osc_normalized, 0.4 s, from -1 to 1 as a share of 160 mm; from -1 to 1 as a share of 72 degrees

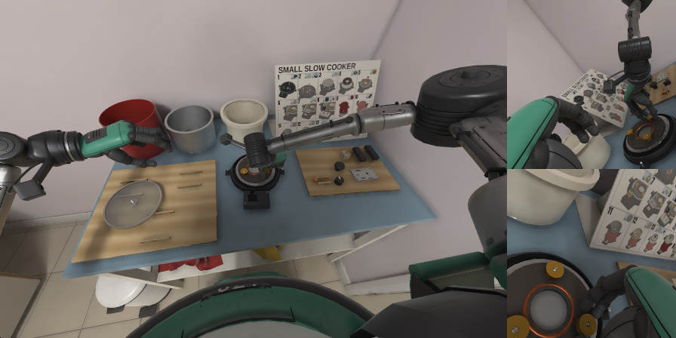R 451 -118 51, 0 -1 -100, 78 -62 0, 27, tips 15 26 124, 24 68 125, 7 68 125, -10 43 56, -22 42 51. L 426 175 197, 20 -55 -81, -27 77 -58, 46, tips 15 -16 125, 24 -77 125, 6 -77 125, -10 -40 66, -21 -39 60. Base. Head -9 48. Camera 102 -12 512, 61 -10 -79, -16 -99 1

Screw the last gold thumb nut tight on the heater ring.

[-0.002, -0.016, -0.008, 0.000, 0.006, 0.654, 0.40, -0.001, -0.007, 0.006, 0.000, 0.000, 0.000, 0.000, 0.000, 0.000, 0.001, -0.028, 0.041, 0.005, -0.014, 0.048, 0.000, 0.000, 0.000, 0.000, 0.000, 0.000, 0.04, 0.000, 0.000, 0.000, 0.000, 0.000, 0.000, 0.000, 0.000, 0.000, 0.000, 0.000, 0.000, 0.000, 0.000, 0.000, 0.000, 0.000, 0.000, 0.000, 0.000]
